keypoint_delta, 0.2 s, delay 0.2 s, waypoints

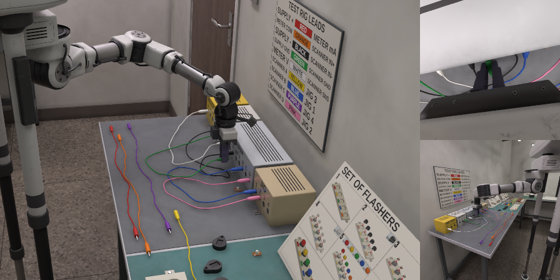R 88 900 1558, 1 100 0, 26 0 -97, 10. Base. Camera 946, 2 47 88, 100 -5 0

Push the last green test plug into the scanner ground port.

R515500505503500491497500509 B500500500
